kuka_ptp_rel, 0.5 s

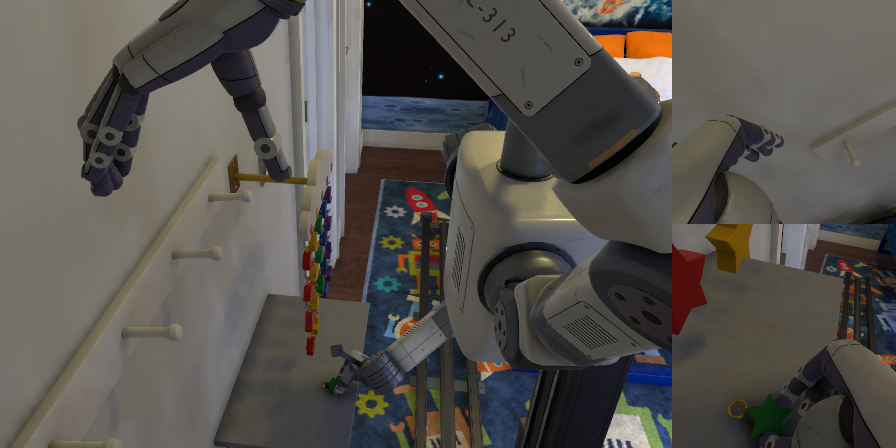R joints -19 14 -30 91 136 80 -24, 312 -268 17, 49 -8 -87, -17 -99 0, 12, tips 15 25 124, 15 61 126, 6 44 74, -10 40 66, -22 39 59. L joints 0 136 43 73 125 -96 15, 414 368 921, 0 0 -100, -100 0 0, 96, tips 15 12 123, 21 -106 124, 4 -106 125, -13 -107 122, -28 -104 102. Torso joints 941. Base. Camera 310 763 1120, 1 -85 -53, -100 -1 0

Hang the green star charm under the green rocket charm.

R: PTP_REL {A1 -4.39, A2 2.32, A3 0.24, A4 6.75, A5 -3.77, A6 0.31, A7 3.01}
R: GRIP(0.0)
R: SET_thumb({thumb_x 0.0, thumb_y 5.1, thumb_z -1.0})
R: SET_index({index_x 0.5, index_y -3.1, index_z -0.8})
R: SET_middle({middle_x 0.1, middle_y 0.2, middle_z -3.5})
R: SET_ring({ring_x 0.1, ring_y 0.0, ring_z -3.6})
R: SET_little({little_x 0.7, little_y 0.5, little_z -2.5})
L: PTP_REL {A1 0.08, A2 -0.01, A3 0.01, A4 0.07, A5 0.01, A6 -0.03, A7 0.05}
